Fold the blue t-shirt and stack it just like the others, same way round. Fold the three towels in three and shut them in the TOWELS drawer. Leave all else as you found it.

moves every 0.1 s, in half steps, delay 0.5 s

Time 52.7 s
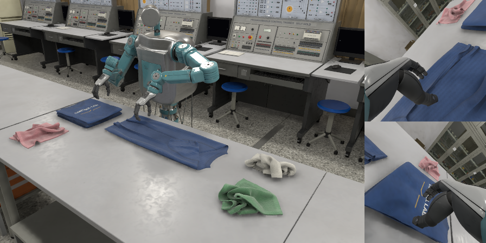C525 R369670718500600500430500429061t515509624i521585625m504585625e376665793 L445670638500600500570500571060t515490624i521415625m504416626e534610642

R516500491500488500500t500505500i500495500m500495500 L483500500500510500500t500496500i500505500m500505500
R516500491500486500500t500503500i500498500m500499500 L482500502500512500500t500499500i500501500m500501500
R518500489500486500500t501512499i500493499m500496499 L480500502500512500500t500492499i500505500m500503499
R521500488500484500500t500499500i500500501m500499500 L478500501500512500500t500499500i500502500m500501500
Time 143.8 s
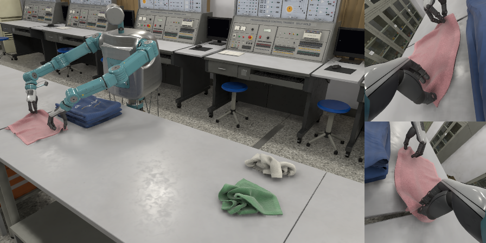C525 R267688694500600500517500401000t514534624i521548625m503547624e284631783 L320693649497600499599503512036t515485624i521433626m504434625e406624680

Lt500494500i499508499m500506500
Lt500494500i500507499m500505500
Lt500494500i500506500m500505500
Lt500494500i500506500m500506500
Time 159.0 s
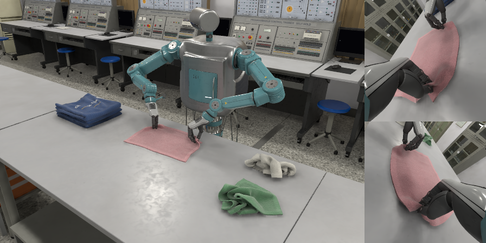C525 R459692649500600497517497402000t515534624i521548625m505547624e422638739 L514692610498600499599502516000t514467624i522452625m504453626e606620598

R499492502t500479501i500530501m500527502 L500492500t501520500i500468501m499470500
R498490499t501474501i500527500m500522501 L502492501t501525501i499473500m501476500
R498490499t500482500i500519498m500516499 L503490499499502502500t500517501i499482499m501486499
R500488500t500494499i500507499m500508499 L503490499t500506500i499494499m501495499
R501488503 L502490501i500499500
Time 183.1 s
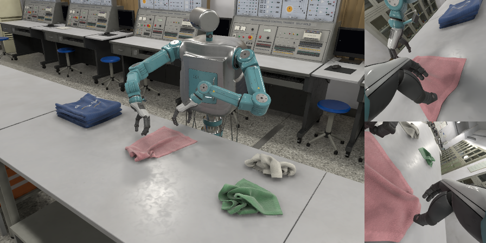C525 R447669590482595474565492425052t515513624i521580625m504580625e434623690 L501672616495600506590501545052t515487625i521420626m504420625e594640604

L500500500
hold
hold
R501500509503506499500 L500502500
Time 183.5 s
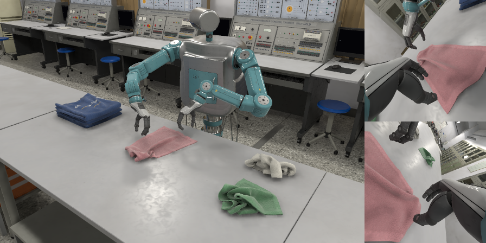C525 R447669590482595474565492425052t515513624i521580625m504580625e434623690 L505672609497600499583503556052t515487625i521420626m504420625e595642605

R503500516503510497500
R504500520501512496500 L499504502
R505502523502512494500 L499506502
R508500526502514494500 L500506500
R507500528502514494500 L500506500
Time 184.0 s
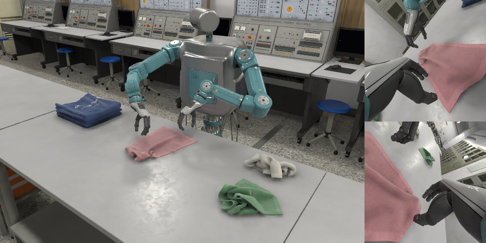C525 R447669591482595475564492424052t515513624i521580625m504580625e433623691 L505672609498600498583503556052t515487625i521420626m504420625e595642605

R508500532504518495500 L500506500
R511502536504520493500 L499508502
R512502538503522492500 L500508500
R513502543503524491500 L500510500
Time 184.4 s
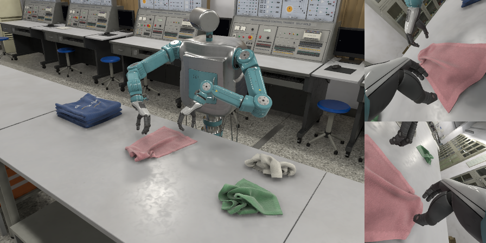C525 R448669595483596478558491419052t515513624i521580625m504580625e430624695 L504673609498600498583503556052t515487625i521420626m504420625e595642606

R513502547506528489500 L498510499
R515504549506530489500 L497510501
R517504550506532489500 L499510502
R518504551506532489500 L500512500
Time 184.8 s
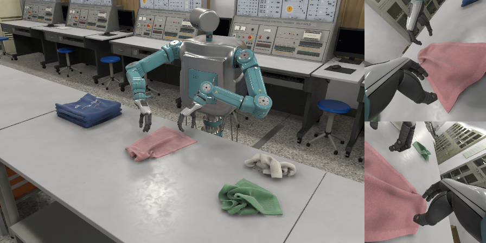C525 R450670602484597482546491412052t515513624i521580625m504580625e426625701 L504674609498600498583503556052t515487625i521420626m504420625e596643606

R520506551506534489500e493508525 L500512500
R522508552506534487500 L500512500
R520508551506534487500 L499512502
R521508550506532489500 L499514502
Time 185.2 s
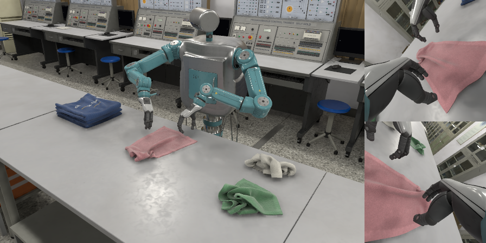C525 R453670612488599488526491404052t515514624i521580625m504580625e424628709 L504676609498600498583503556052t515487625i521420626m504420625e596644607

R520508547505532491500 L498512499
R521510543504532493500 L498510499503498499500
R522516539503530497500 L500510500
R519520536501526498500 L500510500500500500500
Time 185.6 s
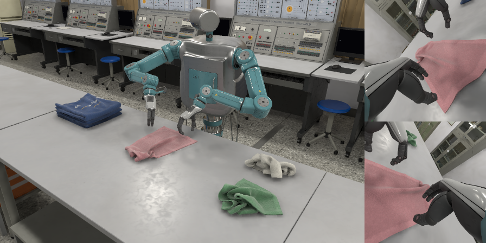C525 R459672625495600495498495400052t515514624i521580625m504580625e423631714 L504679610498600498583503556052t515487625i521420626m504420625e596645608

R518524534500524500500 L500510500
R515526531500524500500 L500508500
R515526524502520501500 L500506500
R514524522502516501500 L500506500
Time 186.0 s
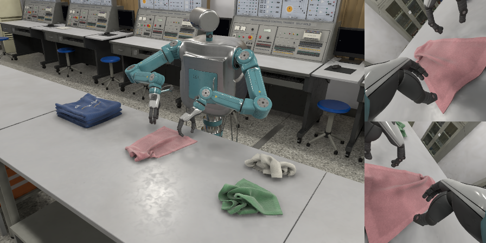C525 R463673634499600497477497403052t515514624i521580625m504580625e424635717 L504681610498600499583502556052t515487625i521420626m504420625e596646608

R512520519500516500500 L500506500
R509518516500514500500 L499504502
R509516516500512500500e507510498 L499504502
R508514513500510500500
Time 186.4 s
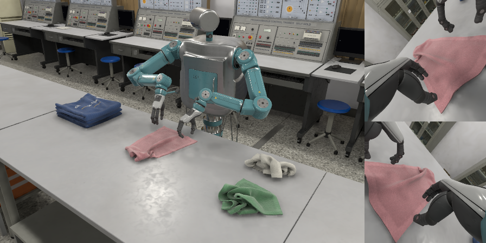C525 R466678641499600497460497409052t515514624i521580625m504580625e427641718 L504683610498600499583502556052t515487625i521420626m504420625e596646609

R506508508500506500500
R503504503
R500502500
hold
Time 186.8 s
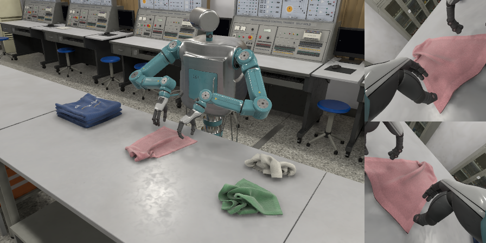C525 R469683644499600498450498414052t515514624i521580625m504580625e429644718 L504684610498600499583502556052t515487625i521420626m504420625e596647609

hold
hold
R498504499 L501506498
R498510499 L501512498
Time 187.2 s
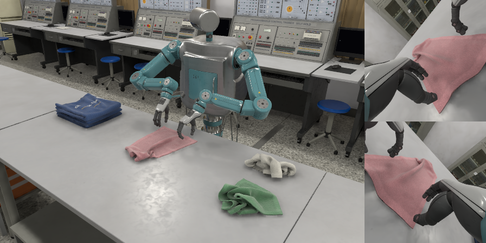C525 R470684646499600498447498415052t515514624i521580625m504580625e430645718 L504684610498600499583502556052t515487625i521420626m504420625e596647609

R498518499 L503518499
R496524499 L504522499
R497526497 L505526498
R497524497 L503524497
R499520497 L503520499
R498514499 L502514501
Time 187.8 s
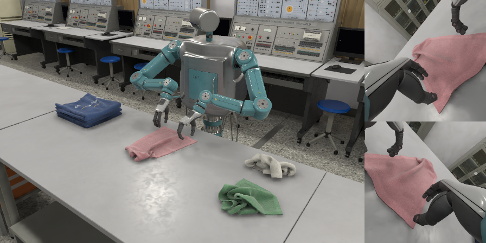C525 R469686646499600498447498415052t515514624i521580625m504580625e430646719 L504686610498600499583502556052t515487625i521420626m504420625e597648610

L500508500
R500502500
L500500500
hold
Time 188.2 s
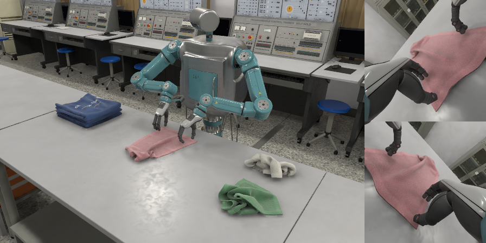C525 R469691645499600498447498415052t515514624i521580625m504580625e431647720 L505691609498600499583502556052t515487625i521420626m504420625e599649611

Lt500499499
R500504500 L500504500
R500508500 L500506500
R500510500 L500506500t499500500
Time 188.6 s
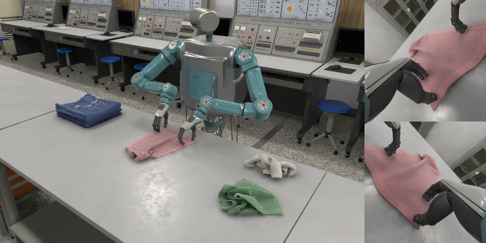C525 R468692645499600498447498415052t515514624i521580625m504580625e431648720 L505692609498600499583502556052t515487625i521420626m504420625e599649611

R500510500 L500508500
R500510500
hold
Rt501501500 Lm501500501
hold
